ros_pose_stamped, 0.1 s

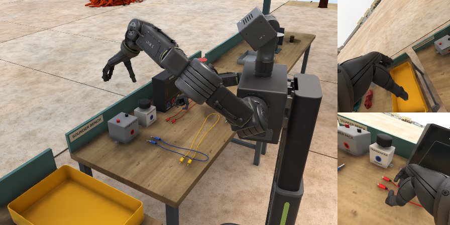R 492 -392 82, 12 40 -91, 96 -27 0, 15, tips 14 20 90, 15 58 91, 5 37 63, -8 34 56, -18 33 50. L 528 211 536, 0 0 -100, -100 0 0, 81, tips 13 10 103, 18 -89 104, 3 -90 105, -11 -90 102, -24 -88 86. Base. Camera 44 1099 973, 28 -81 -50, -95 -31 -3
right_pose: {position: {x: 0.4919, y: -0.3915, z: 0.0824}, orientation: {x: -0.780, y: -0.588, z: -0.171, w: 0.128}}
right_gripper: {position: 0.0151}
right_thumb: {thumb_x: 0.0138, thumb_y: 0.0197, thumb_z: 0.0901}
right_index: {index_x: 0.0147, index_y: 0.0581, index_z: 0.0911}
right_middle: {middle_x: 0.0047, middle_y: 0.0367, middle_z: 0.0626}
right_ring: {ring_x: -0.0083, ring_y: 0.0337, ring_z: 0.0559}
right_little: {little_x: -0.0175, little_y: 0.0326, little_z: 0.0503}
left_pose: {position: {x: 0.5280, y: 0.2107, z: 0.5355}, orientation: {x: 0.707, y: -0.707, z: -0.001, w: 0.000}}
left_gripper: {position: 0.0806}
left_thumb: {thumb_x: 0.0127, thumb_y: 0.0103, thumb_z: 0.1033}
left_index: {index_x: 0.0177, index_y: -0.0890, index_z: 0.1043}
left_middle: {middle_x: 0.0033, middle_y: -0.0895, middle_z: 0.1052}
left_ring: {ring_x: -0.0105, ring_y: -0.0901, ring_z: 0.1021}
left_little: {little_x: -0.0237, little_y: -0.0879, little_z: 0.0857}
base: {forward: 0.0000, left: 0.0000, turn_left: 0.000}

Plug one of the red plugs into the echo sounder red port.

right_pose: {position: {x: 0.4989, y: -0.3937, z: 0.0702}, orientation: {x: -0.780, y: -0.588, z: -0.171, w: 0.127}}
right_gripper: {position: 0.0058}
right_thumb: {thumb_x: 0.0143, thumb_y: 0.0240, thumb_z: 0.0891}
right_index: {index_x: 0.0152, index_y: 0.0522, index_z: 0.0896}
right_middle: {middle_x: 0.0052, middle_y: 0.0367, middle_z: 0.0616}
right_ring: {ring_x: -0.0083, ring_y: 0.0337, ring_z: 0.0547}
right_little: {little_x: -0.0174, little_y: 0.0325, little_z: 0.0493}
left_pose: {position: {x: 0.5279, y: 0.2107, z: 0.5356}, orientation: {x: 0.707, y: -0.707, z: 0.000, w: 0.000}}
